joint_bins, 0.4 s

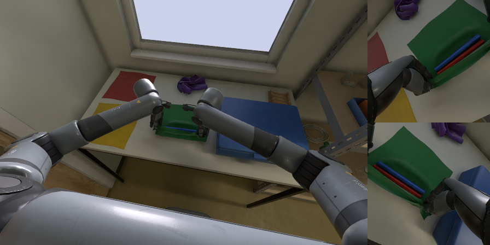R joints 42 25 -63 92 42 -86 68, 494 -2 845, -50 1 -87, 87 -2 -50, 0, tips 15 38 125, 24 51 125, 6 51 125, -13 48 121. L joints 26 47 -46 103 47 -82 46, 496 207 845, -51 1 -86, -86 1 51, 0, tips 16 -40 123, 24 -54 125, 6 -52 124, -13 -48 121. Torso joints 734. Base. Head 10 56. Camera 120 12 1477, 55 10 -83, 17 -99 0

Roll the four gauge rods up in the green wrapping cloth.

141 114 135 89 157 125 106 1 128 128 128 128 128 128 128 128 128 128 128 128 149 112 125 90 151 113 111 0 128 128 128 128 128 128 128 128 128 128 128 128 128 128 128 128 128 128
